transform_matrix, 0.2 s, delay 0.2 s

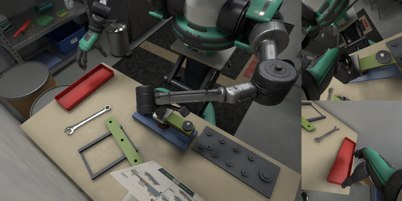R 404 -341 956, 0 2 -100, 98 -19 -1, 96, tips 15 -12 123, 21 106 124, 4 106 125, -13 107 122, -28 104 102. L 444 73 953, 0 0 -100, 97 24 0, 7, tips 18 -31 107, 18 -62 108, 6 -43 74, -10 -41 65, -21 -39 60. Base. Camera 772 282 1542, -46 -38 -80, -60 80 -3
right matrix: 0.189 0.982 -0.002 0.404 0.982 -0.189 0.015 -0.341 0.015 -0.005 -1.000 0.956; gripper: 0.096; thumb: 0.015 -0.012 0.123; index: 0.021 0.106 0.124; middle: 0.004 0.106 0.125; ring: -0.013 0.107 0.122; little: -0.028 0.104 0.102
left matrix: -0.243 0.970 -0.005 0.444 0.970 0.243 0.003 0.073 0.004 -0.004 -1.000 0.953; gripper: 0.007; thumb: 0.018 -0.031 0.107; index: 0.018 -0.062 0.108; middle: 0.006 -0.043 0.074; ring: -0.010 -0.041 0.065; little: -0.021 -0.039 0.060
base: 0.000 0.000 0.000

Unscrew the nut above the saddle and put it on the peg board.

left matrix: -0.695 0.719 0.003 0.445 0.719 0.695 0.006 0.074 0.002 0.006 -1.000 0.952; gripper: 0.004; thumb: 0.018 -0.034 0.105; index: 0.018 -0.059 0.106; little: -0.021 -0.039 0.059
